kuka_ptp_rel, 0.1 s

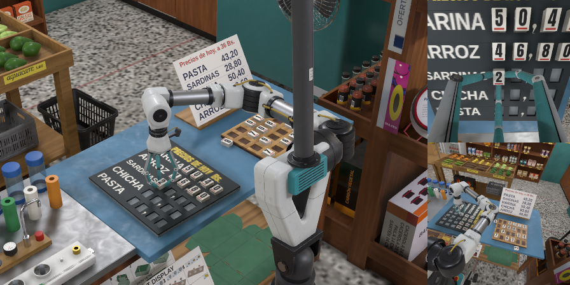R joints 91 12 -80 81 -98 97 97, 547 85 32, 0 0 -100, -87 50 0, 28, tips 0 -21 199, 18 11 200, -18 10 200. Torso joints 255. Base. Camera -830 1106 1383, 60 -56 -57, -67 -74 1

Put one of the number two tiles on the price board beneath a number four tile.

GRIP(13.4)
